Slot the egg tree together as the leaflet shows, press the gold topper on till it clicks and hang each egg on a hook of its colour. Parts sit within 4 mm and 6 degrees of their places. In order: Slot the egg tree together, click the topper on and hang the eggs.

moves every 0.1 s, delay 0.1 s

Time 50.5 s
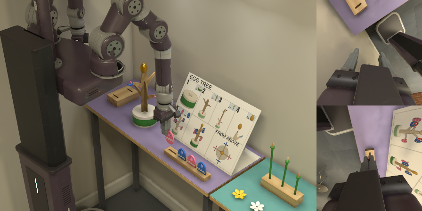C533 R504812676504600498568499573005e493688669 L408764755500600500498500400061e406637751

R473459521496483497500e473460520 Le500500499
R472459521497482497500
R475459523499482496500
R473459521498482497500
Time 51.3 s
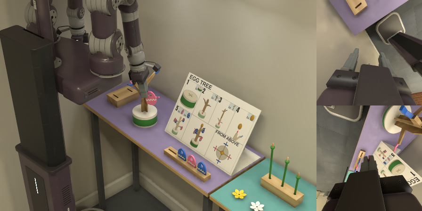C533 R482777697519598497521499598005e466656678 L408764755500600500498500400061e406637751

R470470533499477500500
R469475536500475501500
R468480539500474502500
R468487542499473504500
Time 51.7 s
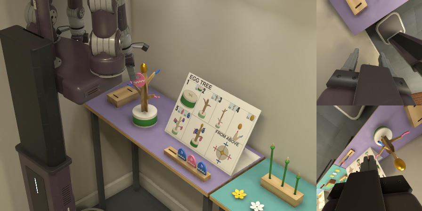C533 R470765712521598503486500599005e456645683 L408764755500600501498501400061e406637751

R468495544499472505500
R470503546498473506500
R473511546498474506500
R480522543498477506500
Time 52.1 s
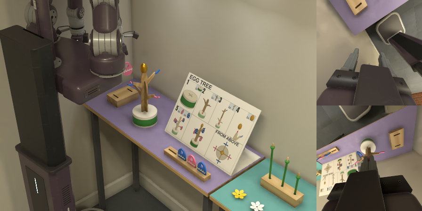C533 R456764731512599506449501586005e451643696 L408764755500600501498501400061e406637751

R487531538497481506500
R495539532497487505500
R502543526499492504500
R507543519500497503500
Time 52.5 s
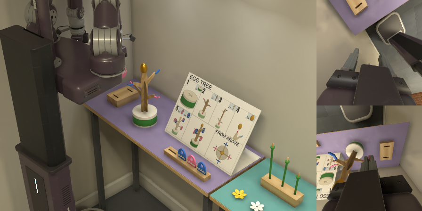C533 R452778747503600501429501571005e451657711 L408764755500600501498501400061e406637751

R509539514500500502500
R508529508500501501500
R505517503
R503508501501501500500
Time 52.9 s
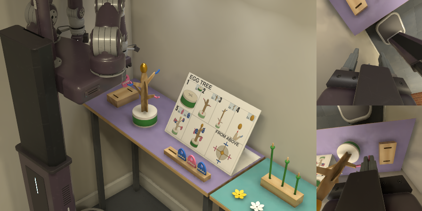C533 R455793752500600500429500570005e454674717 L408764755500600500498500400061e406637750

hold
hold
hold
hold
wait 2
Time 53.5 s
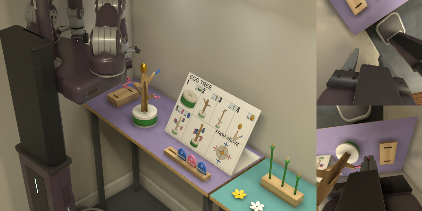C533 R455794753500600501429500571005e455676718 L408764755500600500498500400061e406637751

R500499498
hold
R501499498
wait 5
R503500497499501500500 Le496501494
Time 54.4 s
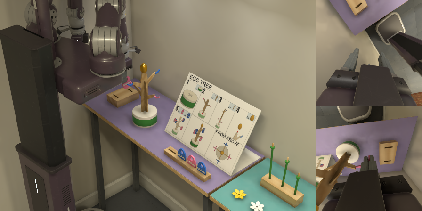C533 R456794752500600501429500571005e455676718 L408764755500600500498500400061e406637751

R507501495
R509502493499501500500
R509503492
R508505491
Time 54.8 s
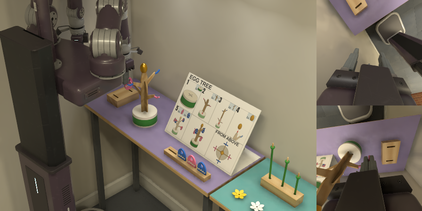C533 R458795751500600499430501572005e456677717 L408764755500600500498500400061e405637749

R507504492
R507504492
R507504492500500500500
R506503492
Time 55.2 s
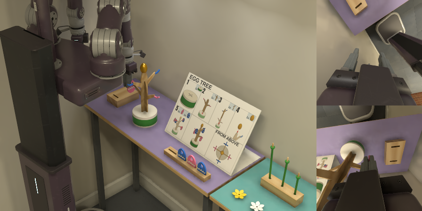C533 R462798748500600499430501572005e459678717 L408764755500600500498500400061e405637749

R506503492
R504503494
R502503496
R501501498
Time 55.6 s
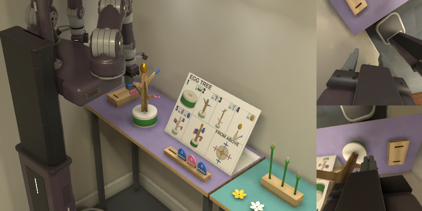C533 R464799745500600499431501572005e461679717 L408764755500600500498500400061e405637749

hold
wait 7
R501500498
R501501499500501500500
hold
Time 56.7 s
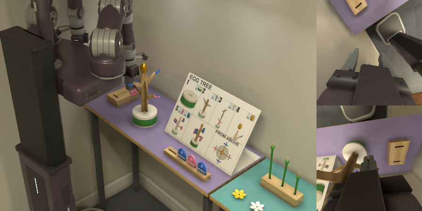C533 R464800745500600499431501572005e461679717 L408764755500600500498500400061e405637749

hold
hold
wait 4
R500500498499500501500
R500499498
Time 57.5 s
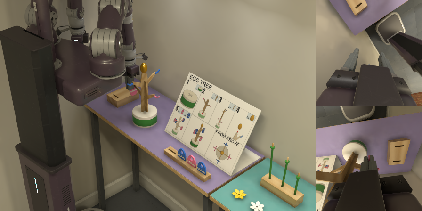C533 R464800745500600499431501572005e461679717 L408764755500600500498500400061e405637749

R501500498
R501502498
R500502498
hold
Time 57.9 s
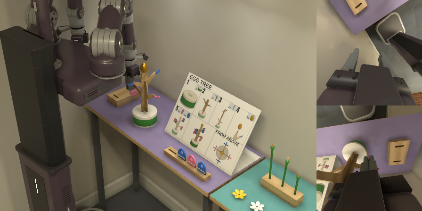C533 R464800746500600499431501572005e461679717 L408764755500600500498500400061e405637749

hold
hold
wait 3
R500500497499500500500
R500500497498500500500
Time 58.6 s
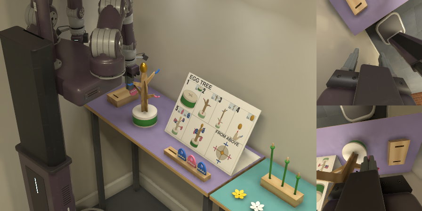C533 R464800746500600499431501572005e461679717 L408764755500600500498500400061e405637749

R500501498
R500502498
hold
R500502497
hold
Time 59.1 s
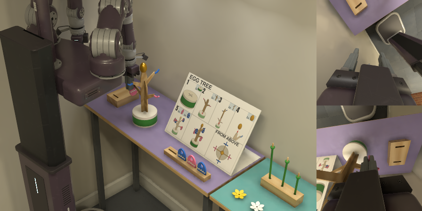C533 R464800746500600497431502572005e461680717 L407764755500600500498500400061e405637749

hold
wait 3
R501501497499500499500
hold
R500502497
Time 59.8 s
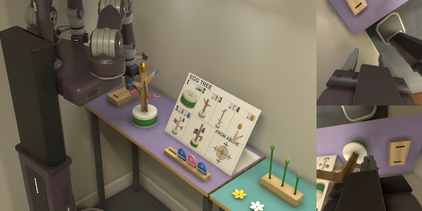C533 R464800746501600497431503572005e461680717 L408764755500600500498500400061e405637749

R500503497
R500503497
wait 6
R500499499500500500500
hold
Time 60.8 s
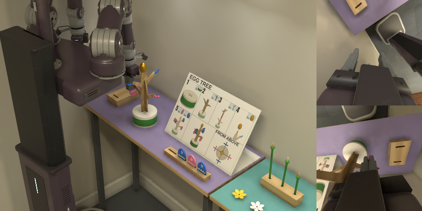C533 R464800746501600497431503572005e460680717 L408764755500600500498500400061e405637749

hold
hold
hold
R500500498500500500511
hold
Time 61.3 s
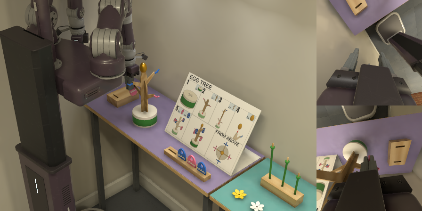C533 R464800746501600497431503572005e460680717 L408764755500600500498500400061e405637749

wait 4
R500499499
hold
hold
hold
R498495496
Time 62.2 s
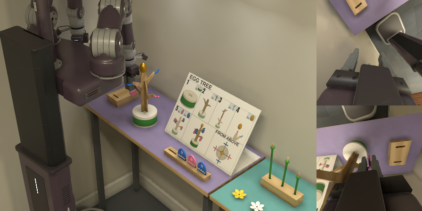C533 R464800746501600497431503572016e460680717 L408764755500600500498500400061e405637749

R496490493500501500503
R493480490501503499500
R492470489503505497506
R492461488505510494500
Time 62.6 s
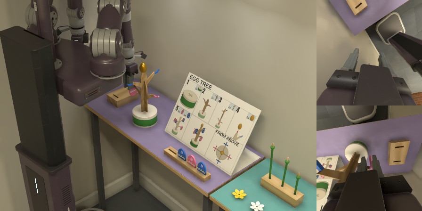C533 R462796743502600498432503573019e459675716 L408764755500600500498500400061e405637749

R494457484506515492504
R504459475504522494500
R514465467502528497500
R524475460500532500500
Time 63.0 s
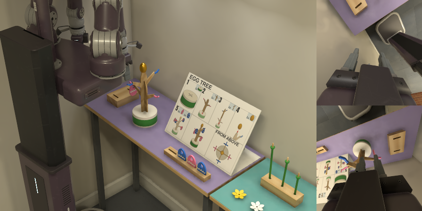C533 R461779737512599504450502587028e454658707 L407764755500600500498500400061e405637749

R529483457499533503500
R532491456499533505500
R533498456499531505500
R533506457499528505500
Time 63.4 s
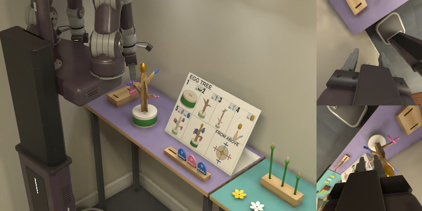C533 R472771720509600500495501600028e463648697 L408764755500600500498500400061e405637749

R532512458500525504500
R531518459501522502500
R530523460501519501500
R529525462500517501500
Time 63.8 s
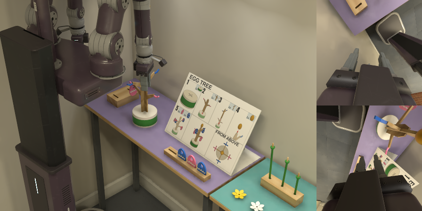C533 R486776702502600499532501595028e479650692 L408764755500600500498500400061e405637749

R529527464500516501500
R529530465500514500500
R528531465500513499500
R527532466500512499500
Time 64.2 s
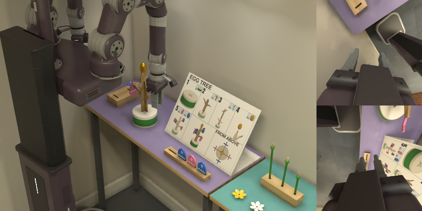C533 R498788687499600499553501585028e493662682 L408764755500600500498500400061e405637749

R526533467500511499500
R526534467500511498500
R526534467500511498500
R524531470500510499500
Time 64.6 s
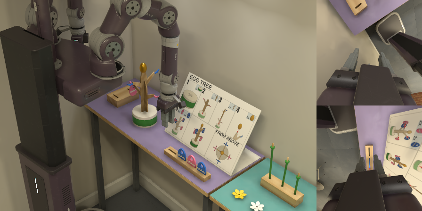C533 R508803673499600500567501574028e503676669 L408764755500600501498501400061e405637749

R521528474500508499500
R516520481499506498500
R510512488
R505505494500502499500
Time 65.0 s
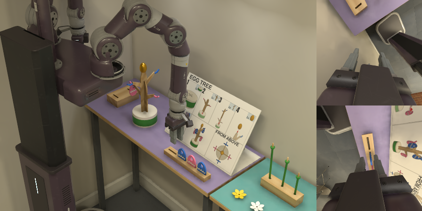C533 R517815662499600501575500566028e510689659 L408764755500600501498501400061e405637749

hold
hold
hold
hold
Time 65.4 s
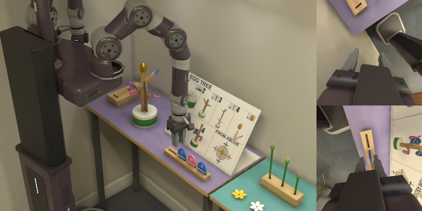C533 R518817661500600501576500564028e511690658 L408764755500600501498501400061e405637749

hold
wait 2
R498499500
hold
R498499500
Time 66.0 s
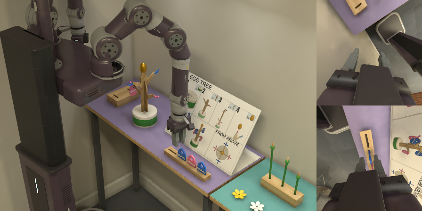C533 R518817661500600501576500564028e511690658 L408764755500600501498501400061e405637749

hold
hold
hold
R498505500
R498511500500500500495
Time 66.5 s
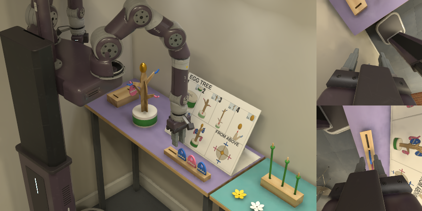C533 R518817661500600501576500564028e510690658 L408764755500600501498501400061e405637749

R498517499
R498521499
R499519499500500500497
R500513500
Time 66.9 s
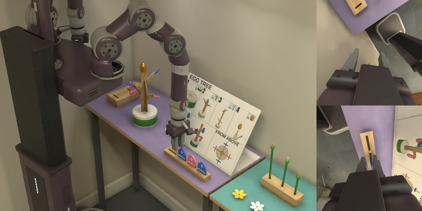C533 R517824661499600501576500564023e510697658 L408764755500600501498501400061e405637749

R499506500
R499502500500500499500
hold
R500499500500500500480
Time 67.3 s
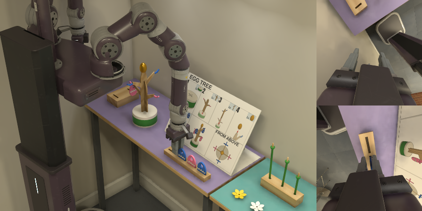C533 R517828661500600500576500564020e510701658 L408764755500600501498501400061e405637749

R499499499500500500500
hold
hold
hold
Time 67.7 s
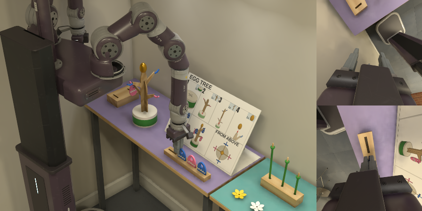C533 R518828661500600501576499565006e510701658 L408764755500600500498500400061e405637749

hold
hold
R497493499
R497486499
R493479501499500500500
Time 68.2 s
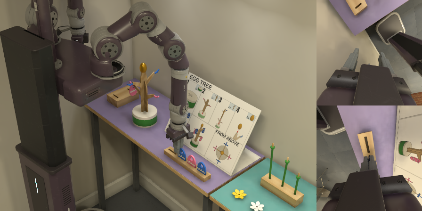C533 R518827661500600501576499564005e509700658 L408764755500600501498501400061e405637749

R487474505
R478471512499499499500
R470470519498499499500
R465472523
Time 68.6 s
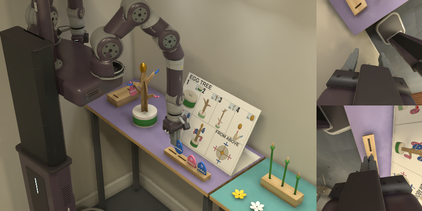C533 R513817664501600499576499565005e502690660 L408764755500600501498501400061e405637749

R463474525500499501500
R462476526
R449481520
R435487510497499506500e475481526
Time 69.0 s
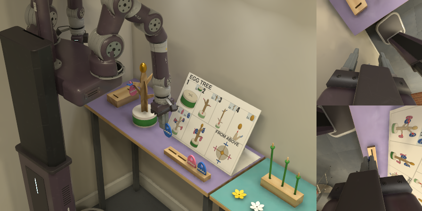C533 R504803679507600501575494566005e487678668 L408764755500600500498500400061e405637749

R421493496494499510500e477484530 Le499499497
R532483531508500492500
hold
hold
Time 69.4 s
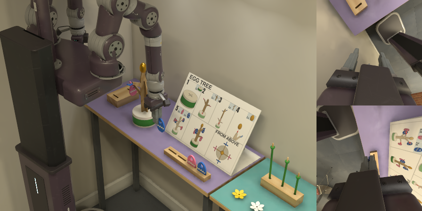C533 R500800683506600503575494566005e484675671 L408764755500600501498501400061e405637748

L499500499
hold
R499498500
R498495502499500501500
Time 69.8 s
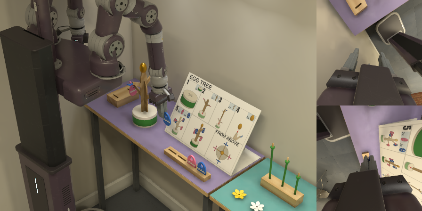C533 R502799686508600504575491566005e484674672 L408764755500600501498501400061e405637748

R497493503499500503500
R496491504498499504500
R496491506498499504500
R494490506498500503500
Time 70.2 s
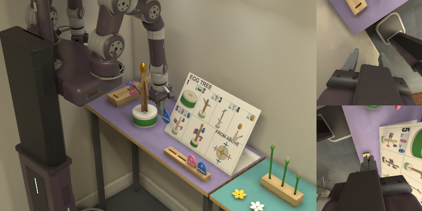C533 R501796688505600503575494566005e488670676 L408764755500600501498501400061e405637748

R488489507499500503500
R478486509499499502500
R467484512
R458481516
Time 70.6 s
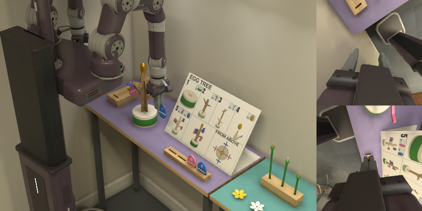C533 R496791692502600500575499567005e488665683 L408764755500600501498501400061e405637748

R452481518
R449483518501499502500
R449486519
R450490521500498502500e464489522
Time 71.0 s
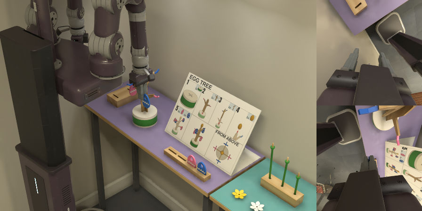C533 R477783700502600500574498567005e471657687 L408764755500600500498500400061e405637748

R454494525e467496518 Le500500502
R463497530
R475499531
R486500524
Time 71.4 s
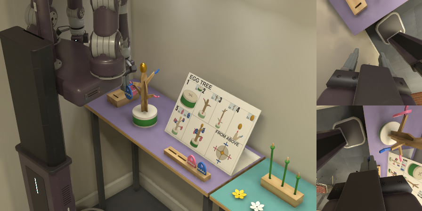C533 R459779711502600500573499568005e457654694 L408764755500600500498500400061e405637749

R494499514
R498499505
hold
hold
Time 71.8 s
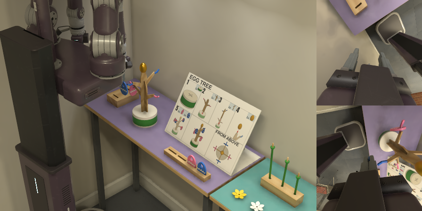C533 R456779719501600500573500568005e454656697 L408765755500600500498500400061e405637749

hold
hold
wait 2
R501500498
hold
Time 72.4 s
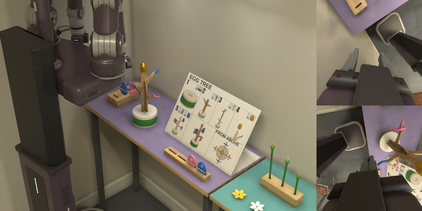C533 R455779719501600500573500568005e454656696 L408765755500600500498500400061e405637749

hold
hold
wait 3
R502500502500499500500
R505502506
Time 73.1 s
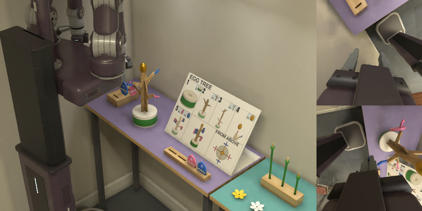C533 R456779718501600500573500568005e455656697 L408765755500600500498500400061e405637749

R506503508499499499500
R507504507499499499500
R507504507
R507504506
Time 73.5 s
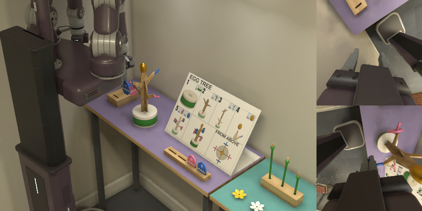C533 R458781722501600498572500570005e456658699 L408764755500600500498500400061e405637749

R507504504
R507504505
R506504505
R506504505
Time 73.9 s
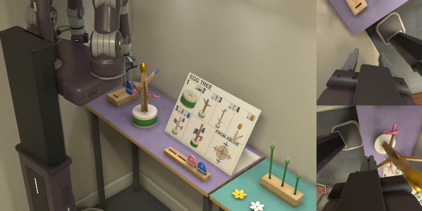C533 R461783725501600498572500570005e458661701 L408764755500600500498500400061e405637749

R505503503
R503502501
R501501500
hold
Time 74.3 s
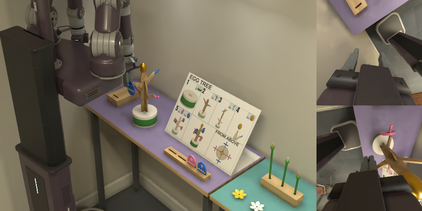C533 R463785727501600499572500570005e460663702 L408765755500600500498500400061e405637749

hold
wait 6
R500499499500500500511
hold
hold
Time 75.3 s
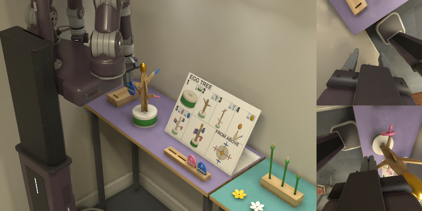C533 R463785727501600499572500570005e460663702 L408764755500600500498500400061e405637749

R500500498
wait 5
R500499499
hold
hold
R498493501
R496486503501500500504
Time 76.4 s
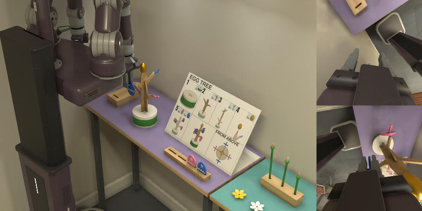C533 R463785727501600499572500570016e460663702 L408765755500600500498500400061e405637749

R498476502
R501468499500500501505
R508467494
R516474487501500501500
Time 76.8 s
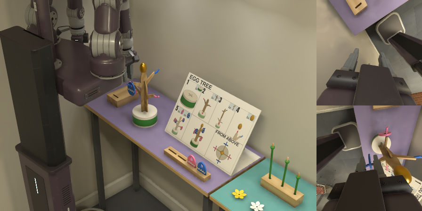C533 R463776728501600500572500570025e459655698 L408765755500600500498500400061e405637749

R526489476
R533502466500501500500
R536512461
R536518460500501499503
